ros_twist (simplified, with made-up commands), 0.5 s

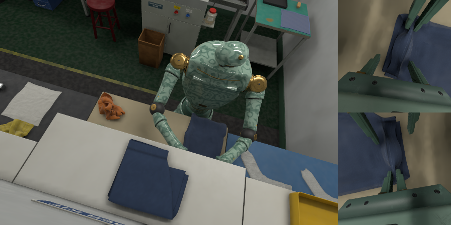R 616 -26 39, 10 36 -93, 99 8 14, 11. L 625 77 42, 16 -28 -95, -98 -13 -12, 77. Base. Camera 892 -179 1198, -46 -3 -89, -26 96 10

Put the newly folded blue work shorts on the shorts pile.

right_twist: {linear: {x: 0.000, y: 0.000, z: 0.000}, angular: {x: 0.00, y: 0.00, z: 0.00}}
right_gripper: {position: 0.006}
left_twist: {linear: {x: 0.016, y: -0.001, z: -0.023}, angular: {x: 0.00, y: 0.25, z: -0.08}}
left_gripper: {position: 0.077}
cmd_vel: {linear: {x: 0.000, y: 0.000}, angular: {z: 0.000}}
